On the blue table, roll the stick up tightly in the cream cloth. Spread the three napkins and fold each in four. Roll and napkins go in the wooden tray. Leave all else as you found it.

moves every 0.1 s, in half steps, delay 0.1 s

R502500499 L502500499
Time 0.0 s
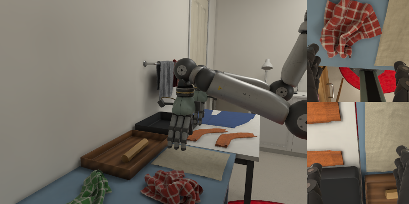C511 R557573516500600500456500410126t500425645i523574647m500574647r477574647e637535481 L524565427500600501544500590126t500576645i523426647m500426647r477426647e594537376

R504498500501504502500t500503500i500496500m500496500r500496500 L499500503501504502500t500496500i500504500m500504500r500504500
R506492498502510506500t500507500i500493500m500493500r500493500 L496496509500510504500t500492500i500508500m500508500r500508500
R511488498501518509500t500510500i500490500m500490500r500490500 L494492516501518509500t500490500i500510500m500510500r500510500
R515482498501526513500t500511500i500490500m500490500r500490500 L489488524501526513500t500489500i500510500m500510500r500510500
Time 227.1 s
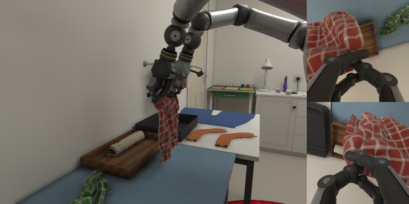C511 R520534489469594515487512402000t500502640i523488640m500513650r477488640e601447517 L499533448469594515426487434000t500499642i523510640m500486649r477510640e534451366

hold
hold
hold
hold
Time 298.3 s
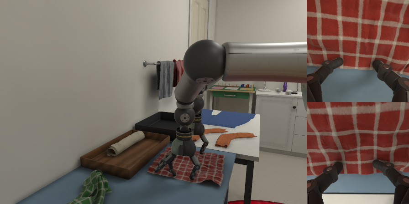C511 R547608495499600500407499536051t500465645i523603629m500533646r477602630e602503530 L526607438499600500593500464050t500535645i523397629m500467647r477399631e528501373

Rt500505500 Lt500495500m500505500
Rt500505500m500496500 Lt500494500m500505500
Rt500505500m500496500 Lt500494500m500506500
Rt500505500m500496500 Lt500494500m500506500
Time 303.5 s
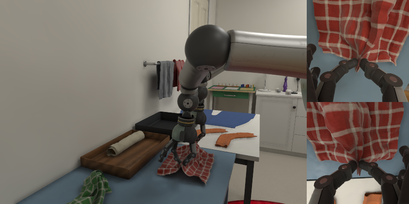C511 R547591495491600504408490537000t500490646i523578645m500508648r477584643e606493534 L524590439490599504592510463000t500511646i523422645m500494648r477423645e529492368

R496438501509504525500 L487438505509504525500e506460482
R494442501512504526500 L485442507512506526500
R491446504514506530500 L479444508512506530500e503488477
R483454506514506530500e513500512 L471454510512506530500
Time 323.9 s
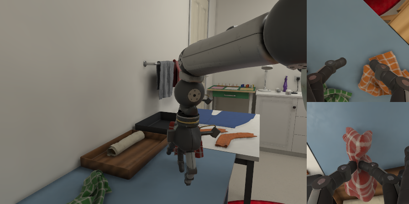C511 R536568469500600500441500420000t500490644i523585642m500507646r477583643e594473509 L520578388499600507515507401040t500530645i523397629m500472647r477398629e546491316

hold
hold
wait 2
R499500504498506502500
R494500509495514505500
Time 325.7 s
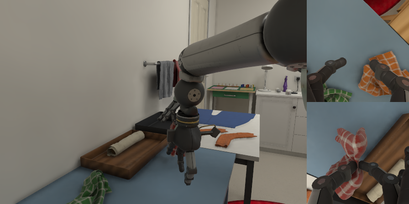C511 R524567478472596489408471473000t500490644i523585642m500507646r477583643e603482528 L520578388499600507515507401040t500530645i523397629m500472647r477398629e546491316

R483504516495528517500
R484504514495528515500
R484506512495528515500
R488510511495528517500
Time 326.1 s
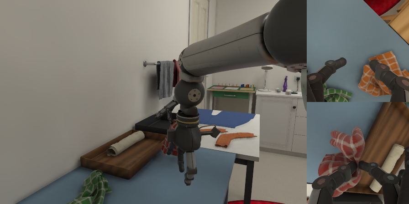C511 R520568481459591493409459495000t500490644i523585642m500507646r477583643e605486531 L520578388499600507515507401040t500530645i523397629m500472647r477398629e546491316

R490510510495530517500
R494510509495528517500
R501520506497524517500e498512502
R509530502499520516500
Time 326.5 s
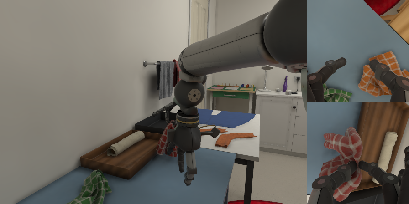C511 R517570484447585501416448515000t500490644i523585642m500507646r477583643e606490533 L520578388499600507515507401040t500530645i523397629m500472647r477398629e546491316

R516540497501514514500
R525548495502508512500
R539540490502504508500
R549530488501500504500
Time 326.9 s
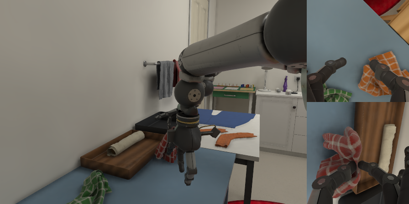C511 R521579483440580507423440523000t500490644i523585642m500507646r477583643e606496534 L520578388499600507515507401040t500530645i523397629m500472647r477398629e546491316

R552524485500500502500e508506507
R554524486500500502500e503506505
R550528487e501508504
R549534488
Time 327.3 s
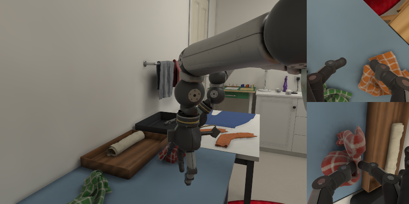C511 R532584480438578507424439523000t500490644i523585642m500507646r477583643e607498536 L520578388499600507515507401040t500530645i523397629m500472647r477398629e546491316

R548536486
R547536488
R545538489
R545540489
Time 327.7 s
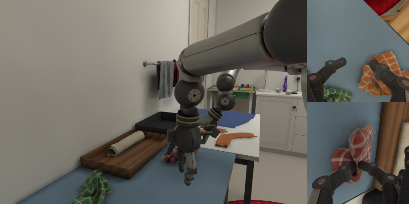C511 R541592477438578507424439522000t500490644i523585642m500507646r477583643e608504536 L520578388499600507515507401040t500530645i523397629m500472647r477398629e546491316

R543540489e508542507
R543542489e512552508
R541538489e509542504
R539530490e511538504
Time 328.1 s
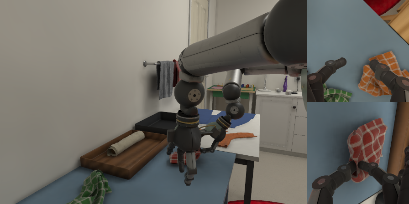C511 R550600474439579507424439522000t500490644i523585642m500507646r477583643e609514537 L520578388499600507515507401040t500530645i523397629m500472647r477398629e546491316

R535524491e518544506
R529518492e522546508
R520512496e518534506
R514508497e511522504
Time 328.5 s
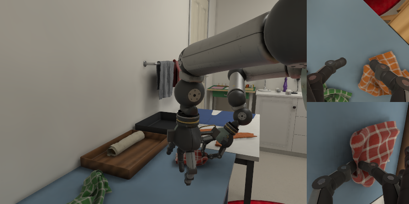C511 R557605472439579507424439522000t500490644i523585642m500507646r477583643e613523539 L520578388499600507515507401040t500530645i523397629m500472647r477398629e546491316

R508506498e507510503
hold
hold
hold
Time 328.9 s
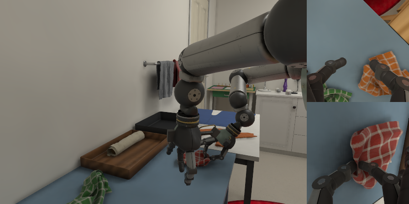C511 R558606472439579507424439522000t500490644i523585642m500507646r477583643e614525539 L520578388499600507515507401040t500530645i523397629m500472647r477398629e546491316

hold
R502498502i500501499r500505497
R502496502t500502498i500505497m500494496
Rt500490500i500509494m500509500r500510493
R504498499t500481501i500516488m500519501r500514490
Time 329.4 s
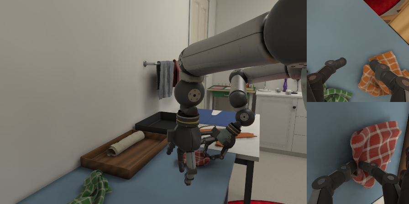C511 R558605472439579507424439522001t500489644i523590640m500508645r477587641e614524539 L520578388499600507515507401040t500530645i523397629m500472647r477398629e546491316

R504498499500498500500t500480501m500522501
R504496499500496500500t500486501i500510491m500515501r500510492
R506496501500496500500i500507494r500504497
R508496500499494496500i500504496r500504497
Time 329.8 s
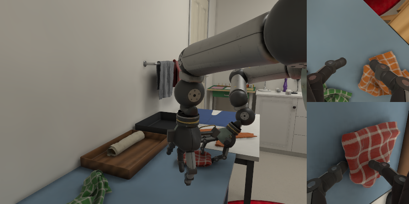C511 R559604471439579506424439521038t500471645i523599632m500527646r477597634e615524540 L520578388499600507515507401040t500530645i523397629m500472647r477398629e546491316

R510494500499492494500i500503497
R512490499498488492500i500502498r500504496
R516484499498482488500r500504496
R516476501497478484500
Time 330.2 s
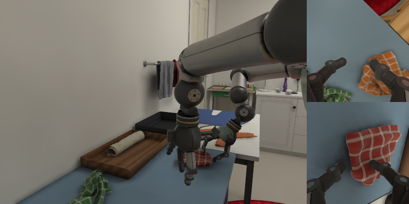C511 R561601471444583499418444514040t500470645i523603629m500528646r477599633e617520543 L520578388499600507515507401040t500530645i523397629m500472647r477398629e546491316

R513468503498476480500
R510460508499476478500
R506462507500480480500e502448510
R500466508499484484500e503454503
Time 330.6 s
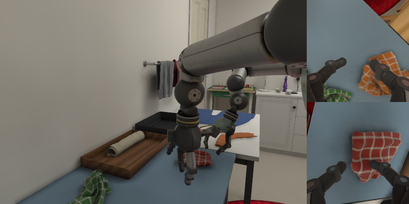C511 R563593472458590490409458499040t500470645i523603629m500528646r477598633e620510546 L520578388499600507515507401040t500530645i523397629m500472647r477398629e546491316

R497470507499486486500
R497470507501488487500
R501482504500492492500
hold
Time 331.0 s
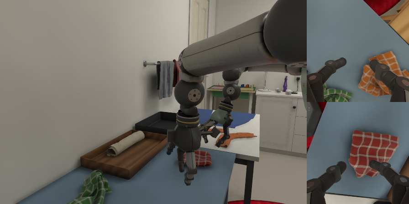C511 R563587473467593486406466491040t500470645i523603629m500528646r477598633e619504546 L520578388499600507515507401040t500530645i523397629m500472647r477398629e546491316

hold
hold
hold
R496502509500502498500 L502506518502506500500
R489502517497502497500 L500512537506512499500
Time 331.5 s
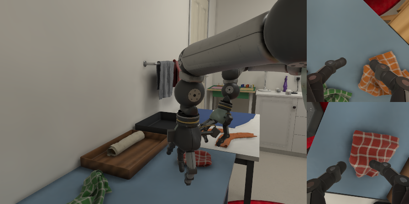C511 R562587473468594486406467492040t500470645i523603629m500528646r477598633e620504546 L520578389499600508513508401040t500530645i523397629m500472647r477398629e545491317

R483504528492504493500 L500518559510518498500
R479504535490506490500 L499522574514524497500
R477504538490506490500 L499526580516526499500e475500544
R479504537490506490500 L499526580516526499500
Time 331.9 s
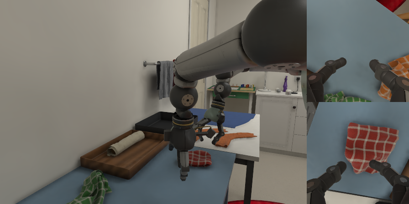C511 R558588480474595481404472497040t500470645i523603629m500528646r477598633e623505548 L519583404503599517497517402040t500530645i523397629m500472647r477398629e540491325

R479504537490506490500 L500524580516526499500
R477502536492506490500 L500524578516526499500
R477504536492506490500e494492499 L500524578516526497500
R477504536490508490500 L498524578516526497500
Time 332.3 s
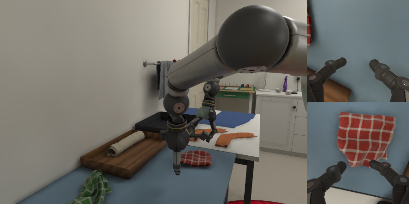C511 R552589488480595475402481503040t500470645i523603629m500528646r477598633e624505549 L519588422510596527478528407040t500530645i523397629m500472647r477398629e534494336

R480504533492506491500 L499524574514524499500
R484504530492504491500 L500520566514520499500
R485502524494504493500 L499516553512516499500
R488502519495504495500 L501514543510514498500
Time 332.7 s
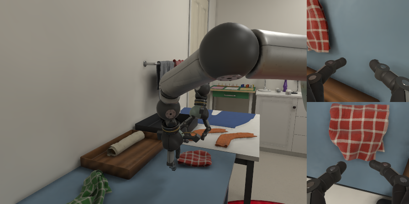C511 R548589495486594470401488508040t500470645i523603629m500528646r477598633e623505548 L518592437516593534464537415040t500530645i523397629m500472647r477398629e531498346

R491502516495504497500 L502512536508512498500e491500533
R493502514497502497500 L500510529506510501500e494498528
R496502509497502497500 L500506520504506501500e496502519
R497502505 L502506512502504500500
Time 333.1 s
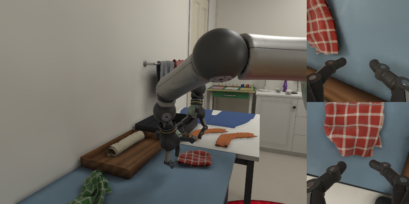C511 R546589498488594467401491510040t500470645i523603629m500528646r477598633e622505547 L518594444520591537458542419040t500530645i523397629m500472647r477398629e530499352

L501502506
hold
hold
R502500500502492502500t500502500m500499500 L501500496
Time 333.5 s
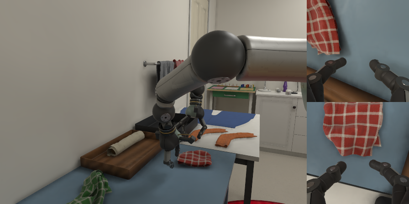C511 R546589498488594467401491511040t500470645i523603629m500528646r477598633e622505547 L518594445520591537457542420040t500530645i523397629m500472647r477398629e529499353

R502500500504484501500t500501500 L500498490
R500502498504476501500t500504499i500498501m500495499r500503497 L497496486498500500500
R500502498504468501500t500501500i500499500m500499500r500504496 L497494484
R500502498507464503500 L496494482498500502500
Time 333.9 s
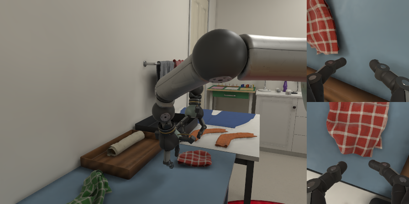C511 R546589498493594468401490492035t500472645i523601630m500525646r477598633e618504545 L517593442520591536457541420040t500530645i523397629m500472647r477398629e530498351

R498502498507464503500t500504499i500500501m500495499r500504497 L498494482497500503500
R500502498507464503500t500501500i500501500m500500501r500505496 L498494482
R500502498507464503500t500502500m500498500e473478479 L496494482498500500500
R500502498506466501500t500505499i500497503m500493498r500500499 L496494482498500500500
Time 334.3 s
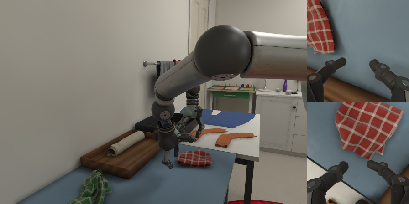C511 R545590498499596472407489465033t500474645i523602629m500524646r477601630e613500541 L516592439519592535457539419040t500530645i523397629m500472647r477398629e530497349

R500502498504466501500t500501500i500500499m500499500r500501499 L499494484
R500502498505464503500m500501501r500502498 L497494484498500502500
R500504498507464503500i500501499 L497496484497500503500
R499502496507464503500 L497494484
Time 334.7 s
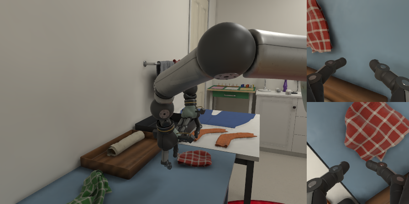C511 R545590498505597476420490441030t500475644i523599632m500523647r477600631e608497536 L515591435518593533456538418040t500530645i523397629m500472647r477398629e531496346

R499502496507466503500i500502498m500501500 L498494482498500500500
R499504496507466503500i500504497r500503497 L498494482498500500500
R499504496507464503500 L497494484496500501500
R499504496506464501500 L495494485e500488502
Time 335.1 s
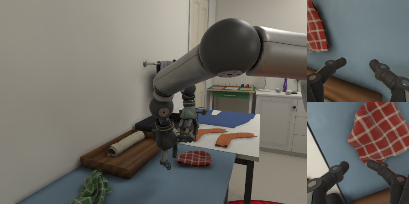C511 R544591497509598483439492421031t500475644i523601630m500524647r477600631e604495532 L514589431517593532456536418040t500530645i523397629m500472647r477398629e532495344

R499504496506466501500i500501499 L497496484498500502500e502488500
R499504496505466503500 L497496484498500502500
R502504498505464503500 L497494484497500503500
R502504498503464503500 L497494484
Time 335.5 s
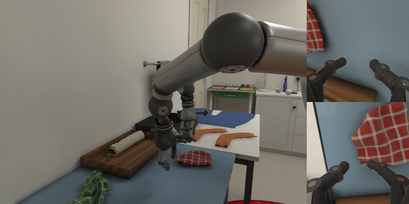C511 R543591496511599490463495407031t500475644i523603629m500524647r477600631e600492527 L512588428516594530455534417040t500530645i523397629m500472647r477398629e532493343

R502506498501464506500e490484484 L497496484496498501500
R499506496501464506500 L497496484494498501500
R499506496501466506500 L497494484495500503500
R501508496501466504500 L497494486495500503500
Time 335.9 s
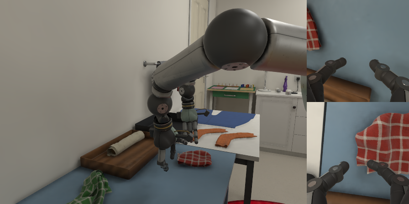C511 R543592496509599494489495401031t500475644i523602629m500524647r477600631e599489525 L511587424515595527456531416040t500530645i523397629m500472647r477398629e533492341

R501508496501464504500 L497494486495498503500
R499510494501464506500 L497494484495498503500
R499510494501464506500 L497496484
R499510494501464504500 L497496486497500503500
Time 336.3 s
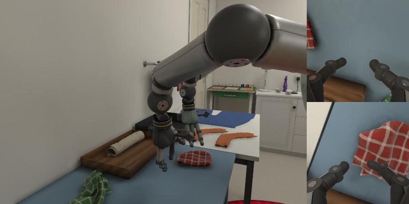C511 R542594494507600497517496402031t500475644i523602629m500524647r477600631e598488523 L510585420513596524456527414040t500530645i523397629m500472647r477398629e533491340

R499510494501466504500 L497494486495500503500
R499510496501466504500 L497494486495498503500
R499512494499464506500 L497496486495498503500
R501512494499464506500 L497496484495500503500
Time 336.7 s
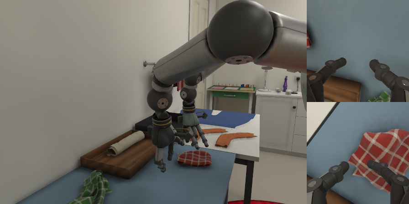C511 R541596493505600499544497410031t500475644i523602629m500524647r477600631e597488521 L508584417510597520456523413040t500530645i523397629m500472647r477398629e534489340

R501512494501464504500 L497496484494500501500
R499512494501464504500e493492487 L497496486494498501500
R499512494501466506500e493492487 L495496487495498503500
R499510496501474504500e497502497 L498496488
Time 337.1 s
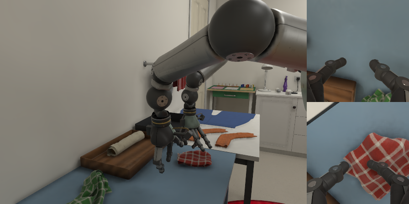C511 R540599492501600501566500425031t500475644i523602629m500524647r477600631e596486520 L507583414508598517457519412040t500530645i523397629m500472647r477398629e534488339

R501508496498480502500 L500498492498500502500
L502500498498500500500
R502502500500498502500
hold
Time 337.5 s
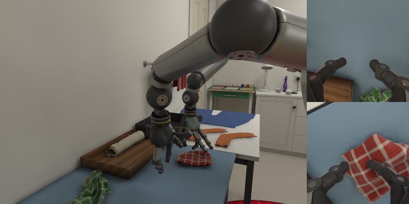C511 R540600491500600500573500431031t500475644i523602629m500524647r477600631e596487520 L506583413508598515457517412040t500530645i523397629m500472647r477398629e534488339

hold
R503516503
R502532508
R501534506498500498500
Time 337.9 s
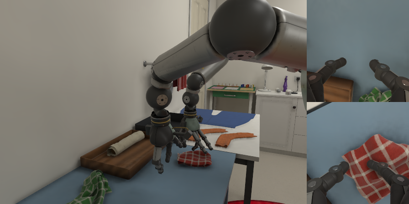C511 R540603492500600500573501431031t500475644i523602629m500524647r477600631e595489520 L506583412508598515457517412040t500530645i523397629m500472647r477398629e534488339

R502526502e496526501
R504520501e499524504 L502500500
R502514502e502522508
R502508502
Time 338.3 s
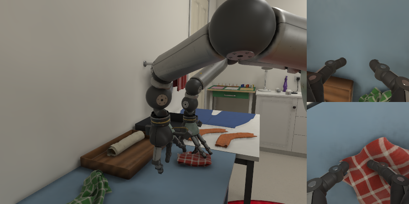C511 R540607492500600499573499431031t500475644i523602629m500524647r477600631e595495521 L506583412508598515457517412040t500530645i523397629m500472647r477398629e534488339

R504508501
R502508502
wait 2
R504506499t500501501m500500501r500502498
R506506499t500504501m500497501
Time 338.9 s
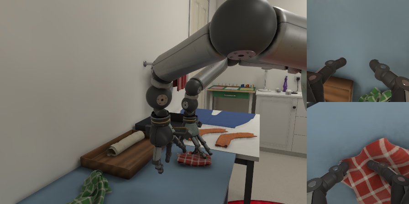C511 R540608492501600499573499431031t500475644i523602629m500524646r477600631e595495521 L506583412508598515457517412040t500530645i523397629m500472647r477398629e534488339

R508506498m500497501
R507506496t500505500m500496501
R507506496t500506500m500496501
R509508496t500506500m500496501
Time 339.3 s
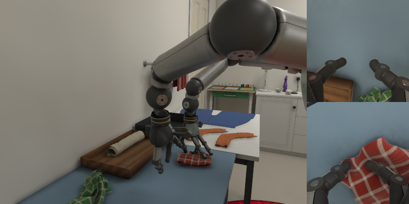C511 R541608491500600499573499431023t500479645i523602629m500519646r477599632e595495521 L506583412508598515457517412040t500530645i523397629m500472647r477398629e534488339

R507506496t500505500m500496501
R507506496t500505500m500496501
R507508496t500505500m500496501
R508508498t500505500m500496501
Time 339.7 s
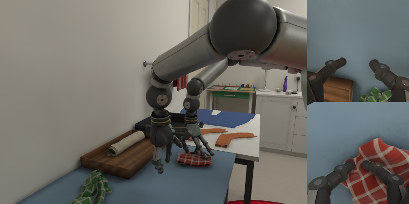C511 R542608490500600499573499431011t500485645i523602629m500514646r477599632e595495521 L506583412508598515457517412040t500530645i523397629m500472647r477398629e534488339

R508506498t500505500m500496501
R508506498t500505500m500496501
R506508499t500505500m500496500
Rt500505500m500496500
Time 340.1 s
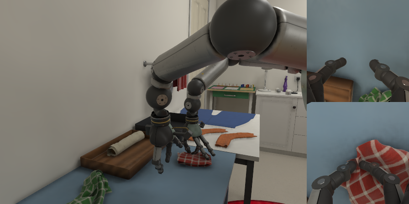C511 R543607489500600499573499431001t500489645i523602629m500509646r477599632e596495522 L506583412508598515457517412040t500530645i523397629m500472647r477398629e534488339

Rt500506499m500501500
R504508501t500503499m500497499
Rt500507497i500497503m500490496r500501499
Rt500510495i500494505m500484493r500498502
R504498501t500511494i500494505m500482492r500495504
R504482501i500494505r500494505
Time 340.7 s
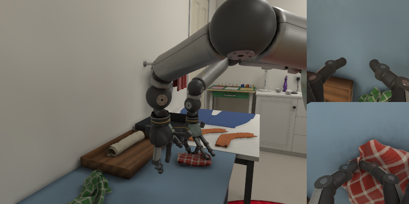C511 R543607489500600500573500431000t500491645i523599632m500509646r477598634e596495522 L506583412508598515457517412040t500530645i523397629m500472647r477398629e534488339

R502458500500502500500i500494505r500494505
R502438498500508500500i500494505r500494504
R500426492500514502500i500494505
R498424488500516500500
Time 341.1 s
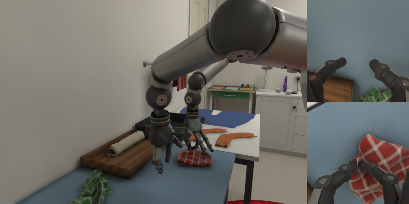C511 R543597489500600500570500428000t500491645i523593638m500508646r477589640e598488523 L506583412508598515457517412040t500530645i523397629m500472647r477398629e534488339

R494426483500518500500e503454487
R492428479500518500500r500503498
R492428479502518500500
R493428479500518500500i500501499
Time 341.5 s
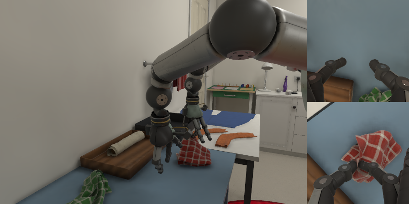C511 R541580485500600500560500420000t500491645i523588641m500508646r477585643e599479520 L506583412508598515457517412040t500530645i523397629m500472647r477398629e534488339

R493428479500520500500
R493430479500522498500e501450467
R491428475500522500500e502442461
R491428475500524500500e505442458
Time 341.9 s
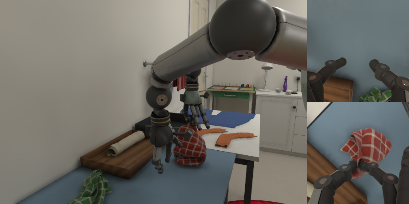C511 R538564480500600500546500411000t500491645i523585643m500508646r477585642e600468515 L506583412508598515457517412040t500530645i523397629m500472647r477398629e534488339

R492430473500524500500e505448456
R492432473500522500500e503458458
R492434473500522500500e505456454
R493440475500520500500e505460454
